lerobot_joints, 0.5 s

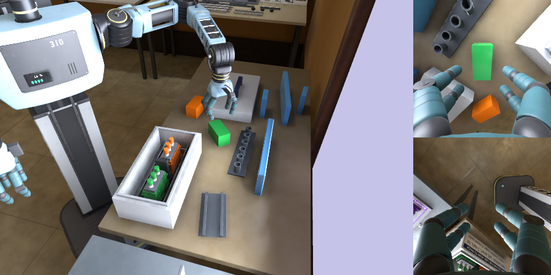R joints 84 64 -81 131 91 -95 -109, 362 -200 190, 0 0 -100, -100 6 0, 41, tips 19 -29 131, 19 29 131, -19 29 131, -19 -29 131. L joints 64 98 -74 116 -91 79 -85, 357 447 131, 0 1 -100, -23 -97 -1, 63, tips 18 39 131, 19 -39 131, -19 -39 131, -19 39 131. Torso joints 707. Base. Camera 984 -86 735, -60 45 -66, 60 80 0
{"right_j1.pos": 84.4, "right_j2.pos": 63.6, "right_j3.pos": -80.9, "right_j4.pos": 130.9, "right_j5.pos": 90.8, "right_j6.pos": -94.8, "right_j7.pos": -109.5, "right_grip.pos": 37, "right_thumb_x.pos": 18.6, "right_thumb_y.pos": -28.6, "right_thumb_z.pos": 131.3, "right_index_x.pos": 18.6, "right_index_y.pos": 29.1, "right_index_z.pos": 131.1, "right_middle_x.pos": -18.6, "right_middle_y.pos": 29.1, "right_middle_z.pos": 131.4, "right_ring_x.pos": -18.6, "right_ring_y.pos": -28.8, "right_ring_z.pos": 130.8, "left_j1.pos": 64.3, "left_j2.pos": 98.5, "left_j3.pos": -74.4, "left_j4.pos": 116.0, "left_j5.pos": -91.5, "left_j6.pos": 79.4, "left_j7.pos": -85.1, "left_grip.pos": 56, "left_thumb_x.pos": 18.1, "left_thumb_y.pos": 39.3, "left_thumb_z.pos": 130.6, "left_index_x.pos": 18.6, "left_index_y.pos": -39.4, "left_index_z.pos": 130.8, "left_middle_x.pos": -18.6, "left_middle_y.pos": -39.2, "left_middle_z.pos": 131.1, "left_ring_x.pos": -18.6, "left_ring_y.pos": 39.2, "left_ring_z.pos": 131.1, "t1.pos": 707.1, "forward.pos": 0.0, "left.pos": 0.0, "turn_left.pos": 0.0}

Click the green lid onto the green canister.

{"right_j1.pos": 84.4, "right_j2.pos": 63.5, "right_j3.pos": -80.9, "right_j4.pos": 130.9, "right_j5.pos": 90.8, "right_j6.pos": -94.8, "right_j7.pos": -109.5, "right_grip.pos": 37, "right_thumb_x.pos": 18.6, "right_thumb_y.pos": -28.5, "right_thumb_z.pos": 131.3, "right_index_x.pos": 18.6, "right_index_y.pos": 29.1, "right_index_z.pos": 131.2, "right_middle_x.pos": -18.6, "right_middle_y.pos": 29.0, "right_middle_z.pos": 131.4, "right_ring_x.pos": -18.6, "right_ring_y.pos": -28.7, "right_ring_z.pos": 130.9, "left_j1.pos": 61.0, "left_j2.pos": 96.7, "left_j3.pos": -77.7, "left_j4.pos": 114.0, "left_j5.pos": -93.6, "left_j6.pos": 73.3, "left_j7.pos": -85.1, "left_grip.pos": 56, "left_thumb_x.pos": 18.1, "left_thumb_y.pos": 39.5, "left_thumb_z.pos": 130.6, "left_index_x.pos": 18.6, "left_index_y.pos": -40.2, "left_index_z.pos": 130.6, "left_middle_x.pos": -18.6, "left_middle_y.pos": -38.8, "left_middle_z.pos": 131.3, "left_ring_x.pos": -18.6, "left_ring_y.pos": 38.8, "left_ring_z.pos": 131.3, "t1.pos": 707.1, "forward.pos": 0.1, "left.pos": 0.1, "turn_left.pos": 0.0}
